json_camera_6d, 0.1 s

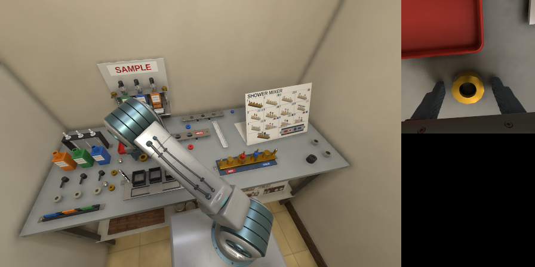R -315 130 845, 0 66 75, 98 -15 14, 66. Base. Head -12 49. Camera 736, 0 -66 -75
{"arm": {"position": [-0.315, 0.130, 0.845], "rotation": [-0.205, -0.737, 0.644, 0.979, -0.154, 0.136], "gripper": 0.066}, "base": [0.000, 0.000, 0.000], "head": [-0.205, 0.850]}

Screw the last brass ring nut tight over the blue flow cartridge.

{"arm": {"position": [-0.315, 0.130, 0.845], "rotation": [-0.205, -0.738, 0.643, 0.979, -0.153, 0.137], "gripper": 0.026}, "base": [0.000, 0.000, 0.000], "head": [-0.206, 0.850]}
